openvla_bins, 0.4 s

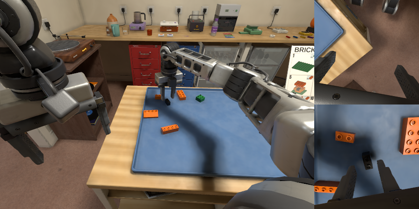R 50 -37 675, 0 79 62, 93 -22 28, 39. L -158 69 275, 0 78 62, -84 34 -43, 110. Base. Camera 1223, 0 -78 -62

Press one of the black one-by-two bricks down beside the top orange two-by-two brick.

129 132 134 130 127 129 49 128 128 128 128 128 128 255 128 128 128
